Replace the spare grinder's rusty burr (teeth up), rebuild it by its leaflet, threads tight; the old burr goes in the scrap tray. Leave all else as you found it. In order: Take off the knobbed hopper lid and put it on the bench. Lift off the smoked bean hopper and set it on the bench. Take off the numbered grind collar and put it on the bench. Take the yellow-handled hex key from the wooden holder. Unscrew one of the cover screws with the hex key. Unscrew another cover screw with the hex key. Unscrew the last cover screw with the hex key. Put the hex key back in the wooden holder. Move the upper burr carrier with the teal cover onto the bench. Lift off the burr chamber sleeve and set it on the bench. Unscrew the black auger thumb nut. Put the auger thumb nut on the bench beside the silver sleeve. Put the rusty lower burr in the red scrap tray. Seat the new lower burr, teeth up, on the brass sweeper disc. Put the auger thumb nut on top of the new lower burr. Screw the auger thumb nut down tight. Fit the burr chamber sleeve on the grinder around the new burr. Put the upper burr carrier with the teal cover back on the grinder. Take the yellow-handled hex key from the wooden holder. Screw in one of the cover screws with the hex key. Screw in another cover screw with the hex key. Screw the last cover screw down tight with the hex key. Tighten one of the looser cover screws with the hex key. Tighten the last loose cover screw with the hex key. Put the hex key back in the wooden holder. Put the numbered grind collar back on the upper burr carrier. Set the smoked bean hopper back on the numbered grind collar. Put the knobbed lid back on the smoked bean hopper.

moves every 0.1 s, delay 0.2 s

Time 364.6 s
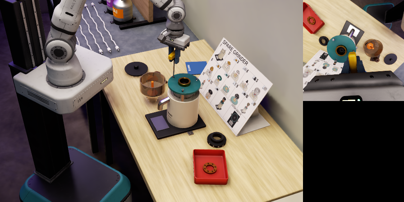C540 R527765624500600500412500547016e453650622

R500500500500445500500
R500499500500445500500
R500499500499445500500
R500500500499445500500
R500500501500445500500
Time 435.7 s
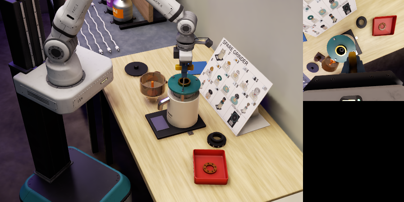C540 R536764601500600500519500402016e460654613

R499500500499445500500
R499500500499445500500
R500499501500445500500
R500499500500445500500
R499500500500445500500
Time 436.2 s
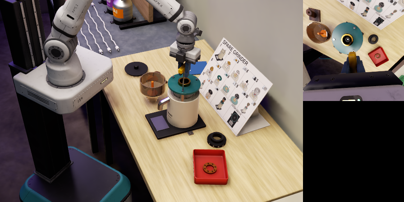C540 R536765601500600500594500465016e460654613

R499500500500445500500
R500500500500449500500
R500503500500467500500
R500507500500491500500
R500506500500521499500
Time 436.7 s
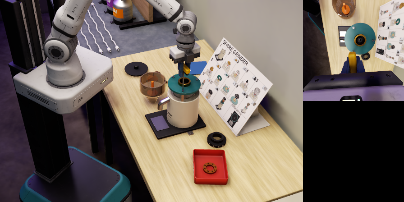C540 R536765601500600500582500557016e460654613

R500502500501543499500
R500502500501553500500
R501502501501556500500
R501502501500557500500
R500502501500556500500
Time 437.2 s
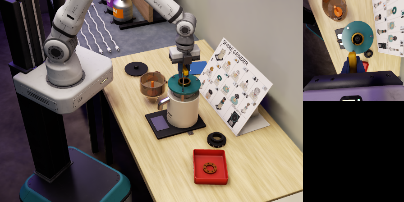C540 R536766601500600500599500514016e461654613

R501502500501556500500
R500502500501556500500
R500502500501556500500
R500502500501556500500
R500501500501556500500
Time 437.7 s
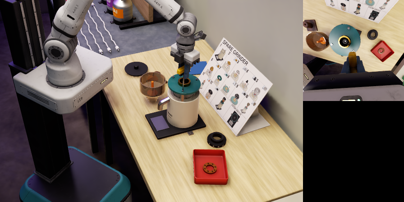C540 R536766601500600500563500423016e461654613

R500501500500556500500
R500501500500556500500
R500501500501556500500
R500501500501557500500
R500501500500557500500
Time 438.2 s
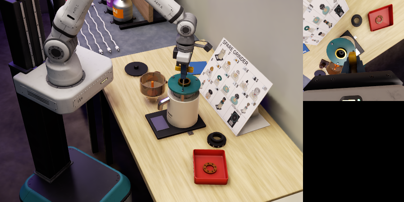C540 R536766600500600500467500405016e461654613

R500501500500556500500
R500501500500556499500
R500501500501556499500
R500501500500556500500
R500501500500556500500
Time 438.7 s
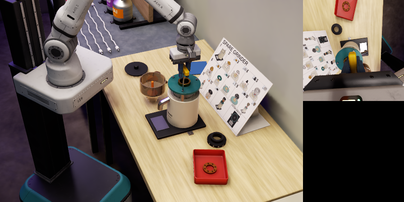C540 R536766600500600500401500489016e461654613

R500501500500556500500
R499501500500556499500
R499501500500556499500
R500501500500556500500
R500501500501552500500
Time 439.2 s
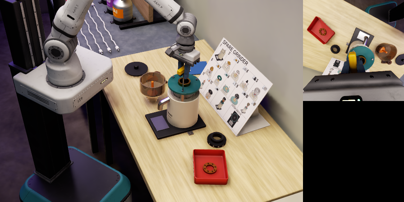C540 R536766600500600500431500572016e461654613

R500501500500533500500
hold
R500501500500502500500
R500501500
hold
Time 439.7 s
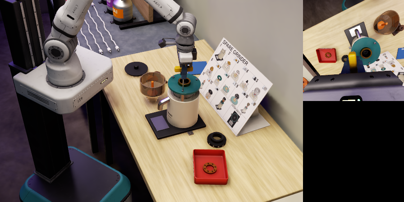C540 R536766600500600500494500600016e461654613

hold
R500497501
R500494500500496500500
R500495500500477500500
R500498500500457500500
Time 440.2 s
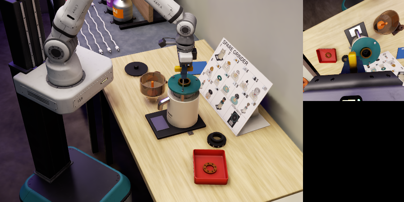C540 R536765600500600500492500600016e460654613

R500500500500447500500
R500500500500445500500
R500500500500445500500
R500499499500445500500
R501499499500445500500
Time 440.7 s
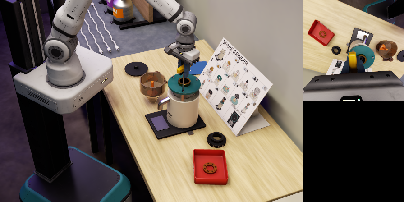C540 R536765600500600500422500563016e460654613

R501500500500445500500
R500500500500445500500
R500500500500445500500
R500499500500445500500
R500500501499445500500
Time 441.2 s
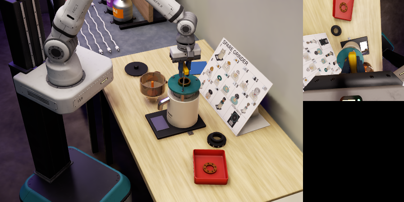C540 R536765600500600501406500467016e460654613

R500500501499445500500
R500500501500444500500
R500499500500444500500
R500500500500445500500
R500500501500445500500
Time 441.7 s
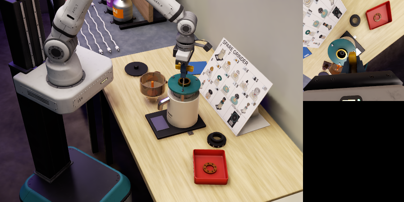C540 R536765600500600500489500401016e460654613

R500500501500445500500
R500499500500445500500
R499499500500445500500
R499500500500445500500
R499500500499445499500
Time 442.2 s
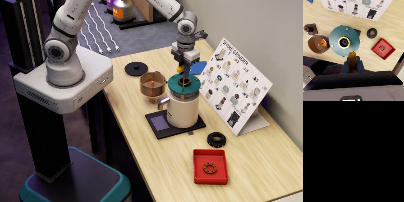C540 R536765601500600500572501431016e460654613

R500500500499445499500
R500499500500445500500
R499500500500445500500
R499501500500448500500
R499503500500467500500
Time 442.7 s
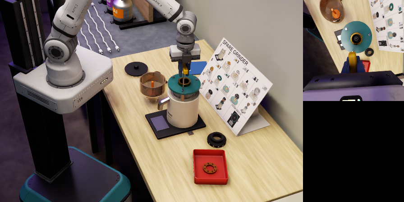C540 R536765601500600500594500535016e460654613

R500506500500488500500
R500505500
hold
hold
R500501501500523500500
R500501501500546500500
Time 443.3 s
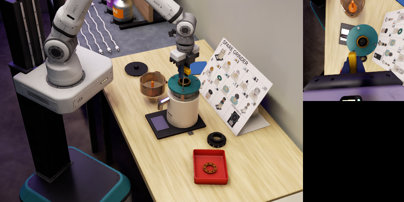C540 R536766601500600500579500561016e461654613

R500501501501556500500
R501501500501557500500
R501501500501557500500
R501501500501557500500
R500501500501557500500
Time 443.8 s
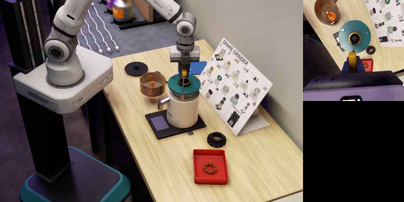C540 R536766601500600500598500482016e461654613

R500501500501556500500
R500501500500548500500
R500501501500539500500
R500501500500534500500
R500501500501534500500
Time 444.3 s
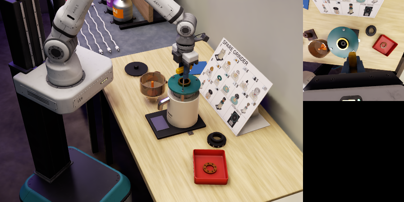C540 R536766600500600500549500413016e461654613

R500501500501534500500
R500501500500534500500
R500501500500533500500
R500501500500533500500
R500501500501534500500
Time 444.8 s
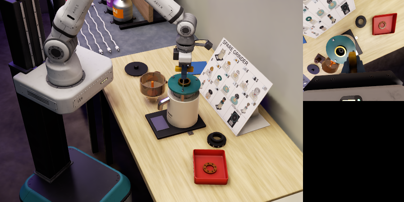C540 R536766600500600500483500401016e461654613

R500501500501534500500
R500501500500534500500
R500501500500534500500
R500501500500533500500
R500501500500533500500
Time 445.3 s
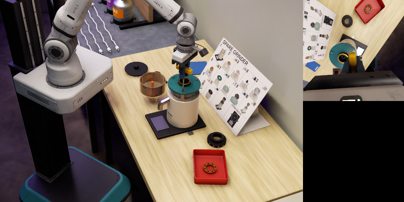C540 R536766600500600500430500429016e461654613

R500501500500534500500
R500501500500534499500
R500501500501534499500
R500501500501534500500
R500501500500533500500
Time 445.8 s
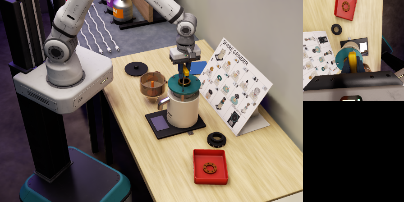C540 R536766600500600500402500481016e461654613

R500501500500533500500
R500501500500534500500
R500501500500534500500
R500501500500534499500
R499501500500534499500
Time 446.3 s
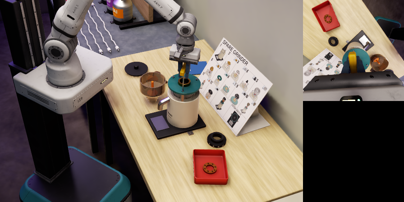C540 R536766600500600500406500535016e461654613

R500501500500533500500
R500501500500533500500
R500501500500534500500
R499501500500534499500
R500501500500534500500
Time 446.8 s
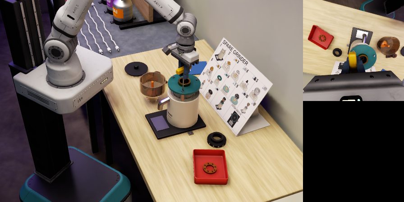C540 R536766600500600500448500586016e461654613

R500501501500532500500
R500500500500520500500
hold
hold
R500500500500499500500
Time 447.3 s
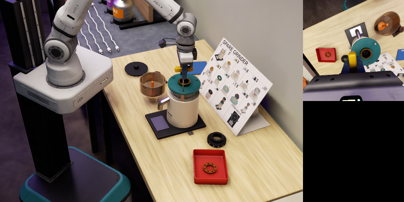C540 R536766600500600500492500600016e461654613

R500500500500497500500
R499497500
R499494500500495499500
R500495500500478500500
R500498500500458500500
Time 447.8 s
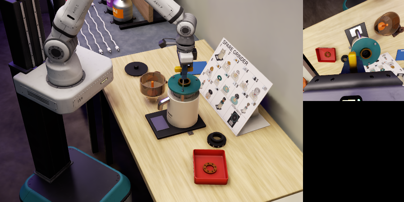C540 R536766600500600500490500599016e460654613

R501500500500448500500
R500499500500447500500
R500499500500447500500
R500500500500446500500
R501500500500446500500
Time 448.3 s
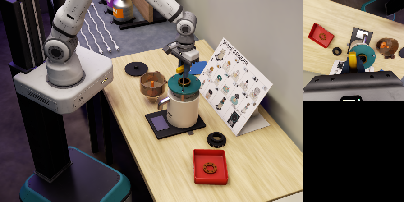C540 R536765600500600500428500569016e460654613

R500500500500447500500
R500500500500447500500
R500500500499446500500
R501499500499446500500
R500499500500447500500
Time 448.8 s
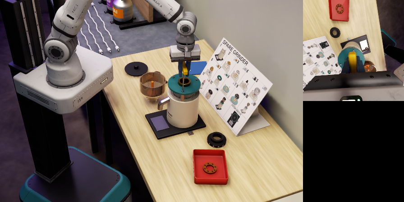C540 R536765600500600501403500478016e460654613

R500500500500447500500
R500500500500446500500
R500500501500446500500
R500500501500450500500
R500503500500469500500
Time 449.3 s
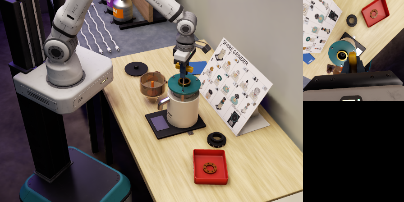C540 R536765600500600500475500403016e460654613

R500506500500488500500
R500505500
hold
hold
R500501500500524500500
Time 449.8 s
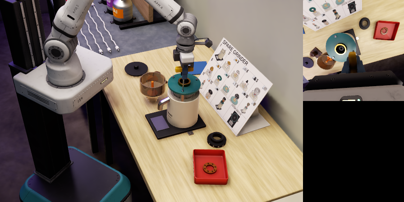C540 R536766600500600500513500401016e461654613

R500501500500547500500
R500501500500556500500
R500501500500557500500
R500500500501557500500
R500500500501557499500
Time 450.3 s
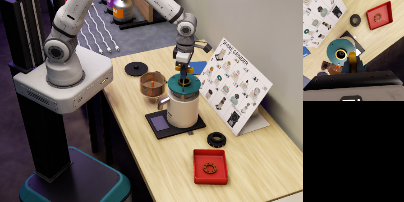C540 R536766600500600500452500412016e461654613

R499500500500557500500
R500500500500556500500
R500500500501547500500
R500500500501536500500
R500500500501525500500
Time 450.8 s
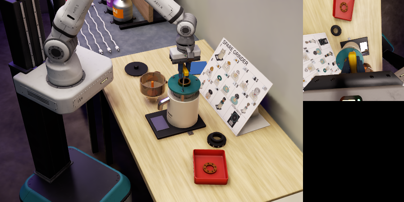C540 R536766600500600500400500493016e461654613

R500500500500517499500
R500500500500513499500
R500500500500512500500
R500500500501512500500
R499500500501512499500
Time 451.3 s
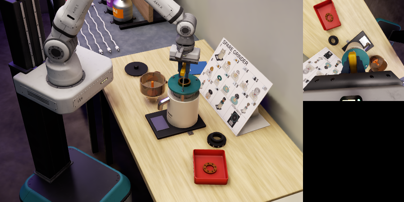C540 R536766600500600500403500526016e461654613

R499500500500512499500
R500500500500513500500
R500500500500513500500
R500500500501513500500
R500500500500512499500
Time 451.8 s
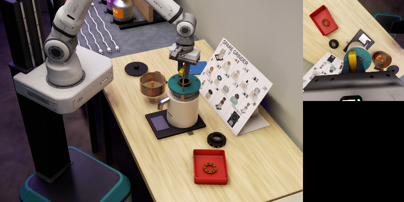C540 R536766600500600500410500543016e461654613

R500500500500512499500
R500500500500513499500
R500500500501513499500
R500500500500513500500
R500500501500513500500
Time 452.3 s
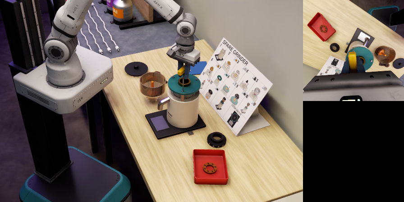C540 R536766600500600500421500561016e461654613

R500500500500513499500
R499500500501513499500
R500500500500513499500
R500500501500513500500
R500500500500513500500
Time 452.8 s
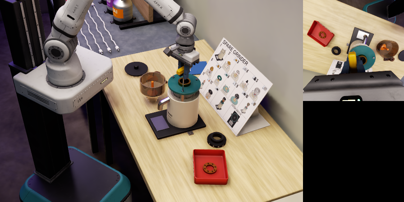C540 R536766600500600500433500574016e461654613

R499500500501513499500
R499500500500513499500
R500500500500500500500
hold
hold
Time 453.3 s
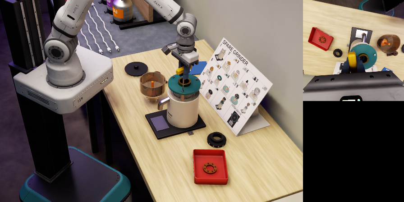C540 R536766600500600500443500582016e461654613

hold
hold
R499500500500498500500
R499499500500494500500
R500496500
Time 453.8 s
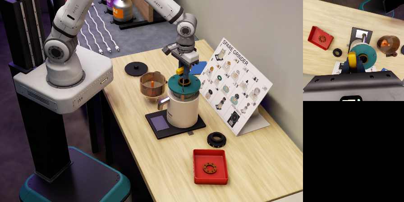C540 R536766600500600501439499579016e461654613

R500493501500497500500
R501489502499488500500
R502490504499474500500
R505494506499460500500
R506498507500450500500
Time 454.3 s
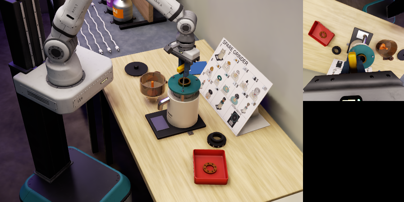C540 R536763601500600500427500568016e460654613

R506500507500445500500
R506500508500444500500
R506500508500444500500
R506500508500445501500
R506500508500445501500
